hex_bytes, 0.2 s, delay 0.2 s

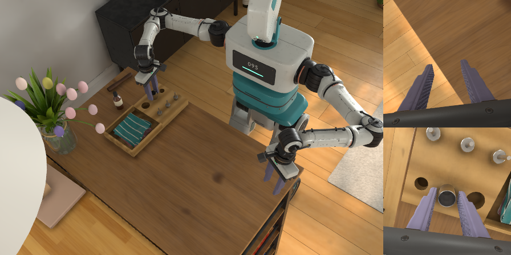R -302 1344 1217, 0 100 0, -49 0 -87, 39. L 176 1281 682, -16 99 -7, -43 0 90, 51. Base. Camera 2344, -7 80 60, 100 9 0

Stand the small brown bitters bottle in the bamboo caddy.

7C88296297F67FF7C6A7F8008008008008008009A1800800800
